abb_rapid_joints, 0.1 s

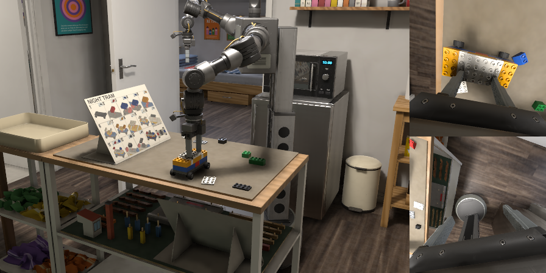R joints 118 35 -99 132 -80 22 -172, 404 -215 351, 0 0 -100, 0 -100 0, 110. L joints 77 79 -102 69 -66 6 -129, 371 705 99, 0 0 -100, -51 -86 0, 63. Torso joints 822. Base. Camera 376 2264 637, -3 -96 -29, -100 3 0
T_ROB_R: MoveAbsJ [118.3,34.9,-98.9,132.4,-79.8,22.1,-172.3], vmax, fine, tool0;
T_ROB_R: g_MoveTo 110.0;
T_ROB_L: MoveAbsJ [76.6,78.7,-102.0,68.9,-65.6,6.1,-129.0], vmax, fine, tool0;
T_ROB_L: g_MoveTo 62.8;
Set_torso [821.9];
Set_base [0.0,0.0,0.0];

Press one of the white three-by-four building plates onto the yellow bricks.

T_ROB_L: MoveAbsJ [77.3,79.0,-101.7,69.2,-66.6,5.9,-129.1], vmax, fine, tool0;
T_ROB_L: g_MoveTo 71.8;
